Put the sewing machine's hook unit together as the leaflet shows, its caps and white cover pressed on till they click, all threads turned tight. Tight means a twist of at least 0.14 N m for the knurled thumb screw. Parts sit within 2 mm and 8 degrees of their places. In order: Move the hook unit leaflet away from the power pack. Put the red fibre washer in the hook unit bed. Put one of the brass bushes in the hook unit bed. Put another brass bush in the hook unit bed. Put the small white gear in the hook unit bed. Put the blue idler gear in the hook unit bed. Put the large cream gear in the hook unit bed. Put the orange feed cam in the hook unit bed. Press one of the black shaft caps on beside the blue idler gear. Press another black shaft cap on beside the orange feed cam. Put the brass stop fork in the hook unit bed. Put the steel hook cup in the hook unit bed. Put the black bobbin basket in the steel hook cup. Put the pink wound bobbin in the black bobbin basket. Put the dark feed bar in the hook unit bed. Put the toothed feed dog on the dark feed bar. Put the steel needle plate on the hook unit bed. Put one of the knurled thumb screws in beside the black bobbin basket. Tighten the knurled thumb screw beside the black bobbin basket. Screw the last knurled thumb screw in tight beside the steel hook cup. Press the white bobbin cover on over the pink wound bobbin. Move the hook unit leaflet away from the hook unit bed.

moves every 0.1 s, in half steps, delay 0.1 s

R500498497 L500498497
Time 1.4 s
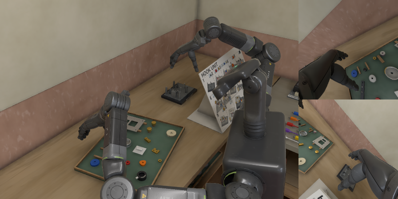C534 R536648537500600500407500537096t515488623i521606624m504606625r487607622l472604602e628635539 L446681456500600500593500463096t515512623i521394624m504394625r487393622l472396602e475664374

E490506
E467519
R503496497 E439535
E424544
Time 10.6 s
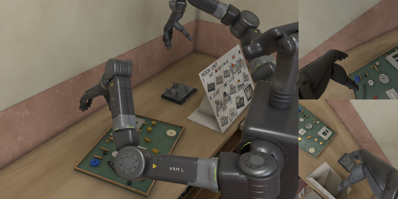C534 R536622553544587478422549539096t515488623i521606624m504606625r487607622l472604602e608599541 L453653472500600501589500454096t515512623i521394624m504394625r487393622l472396602e487649400

B496483437
B496485444
L496498493500500500500 B497489457
L496498491 B499494475
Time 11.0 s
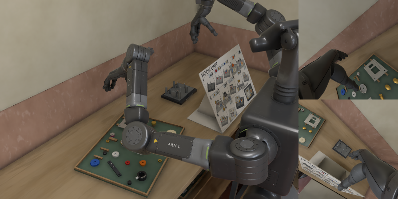C534 R567622567539587470430550552096t515488623i521606624m504606625r487607622l472604602e632599542 L471653502500600500580500439096t515512623i521394624m504394625r487393622l472396602e490649422

hold
hold
hold
hold
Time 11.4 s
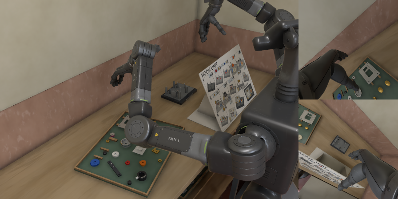C534 R571622567539587469432550554096t515488623i521606624m504606625r487607622l472604602e634599541 L472653505500600500578500437096t515512623i521394624m504394625r487393622l472396602e490649424

hold
hold
hold
hold
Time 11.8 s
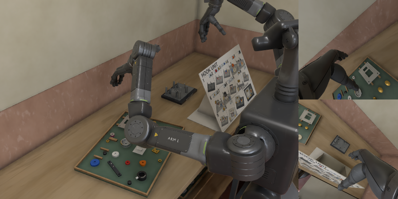C534 R572622568539587469432550554096t515488623i521606624m504606625r487607622l472604602e634599541 L473653506500600500578500437096t515512623i521394624m504394625r487393622l472396602e490648424

R504508493t500502501i500498501m500498500r500498500l500499501 L499498496
R510520490t500507501i500493501m500492500r500492500l500495503
R517530487t500511501i500489501m500488500r500488500l500492504
R518532485t500513500i500487500m500488500r500488500l500492504
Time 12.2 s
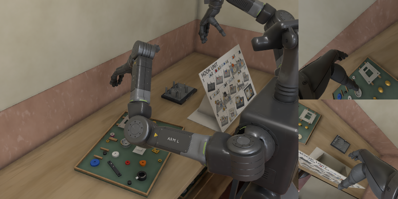C534 R572625567539587469432550554092t515493624i521600626m504601625r488601622l472601604e638601542 L473653506500600500578500437096t515512623i521394624m504394625r487393622l472396602e490648424

R518534483t500512500i500489500m500488500r500488500l501492504
R518536483t500512500i500489500m500488500r500488500l501492503
R518536483t500514500i500488500m500488500r500488500l500491502
R517536485t500513500i500489500m500488500r500488500l500488501
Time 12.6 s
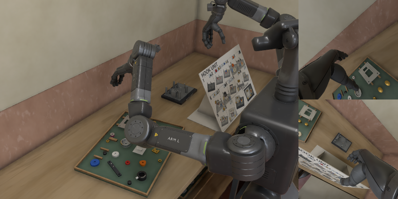C534 R576632564539587469432550554060t515509624i521584626m504585625r488585622l473590609e644606543 L473653506500600500578500437096t515512623i521394624m504394625r487393622l472396602e490648424

R518536485t500511500i500488500m500488500r500488500l500488500
R518536485t500509500i500488500m500488500r500488500l500490500
R514530485t500509500i500489500m500489500r500493500l500489500
R511522486t500508500i500494500m500495500r500495500l500490500
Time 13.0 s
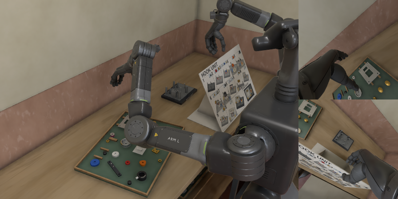C534 R579639562539587469432550554031t515523624i521569626m504569625r488569622l472575609e649610544 L473653506500600500578500437096t515512623i521394624m504394625r487393622l472396602e490648424

R511518488t500503500i500497500m500497500r500496500l500496500
R510516490t500499500i500498500l500498500
R508518491t500504499i500497499m500497499e515506497
R508516491t500502500i500500499m500499500
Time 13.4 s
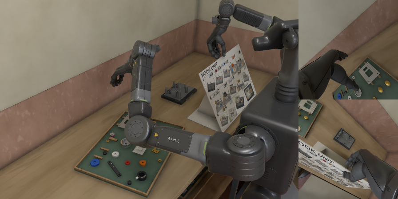C534 R581644560539587469432550554022t515527624i521564626m504565625r488565622l472568610e652613543 L473653506500600500578500437096t515512623i521394624m504394625r487393622l472396602e490648424

R508516490i500501500
R510516490
R508516490
R508512491
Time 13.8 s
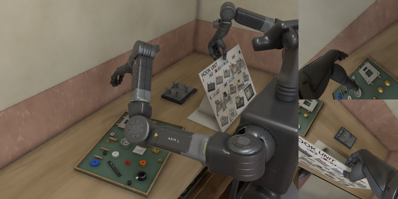C534 R583647559539587469432550554020t515529624i521564625m504564625r488565622l472567610e654614543 L473653506500600500578500437096t515512623i521394624m504394625r487393622l472396602e490648424

R504506493
R503502497
hold
Rt500503500i500497500m500497500r500497500l500496500
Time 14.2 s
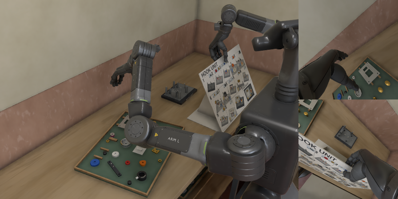C534 R584649559539587469432550554020t515529624i521564625m504564625r488565622l472567610e655615543 L473653506500600500578500437096t515512623i521394624m504394625r487393622l472396602e490648424

Rt500505500i500495500m500495500r500495500l500494500
Rt500505500i500495500m500495500r500495500l500494500
Rt500505500i500495500m500494500r500495500l500494500
Rt500504500i500495500m500494500r500495500l500494500
